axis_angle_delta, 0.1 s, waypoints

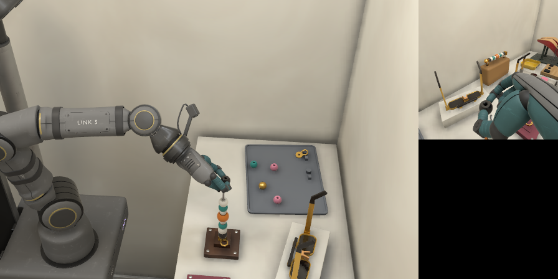R 468 -57 1020, 65 27 -71, 38 -92 0, 8, tips 15 24 91, 15 52 92, 6 38 52. Base. Camera 489 -868 1824, -6 76 -65, 100 7 0

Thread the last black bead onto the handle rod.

position: -0.3 -0.6 -0.5; rotation: -0.17 0.04 -0.98 0.7; gripper: 0.0; thumb: 0.0 0.4 -0.2; index: 0.1 -0.7 -0.3; middle: 0.0 0.0 0.1
base: 0.0 0.0 0.0
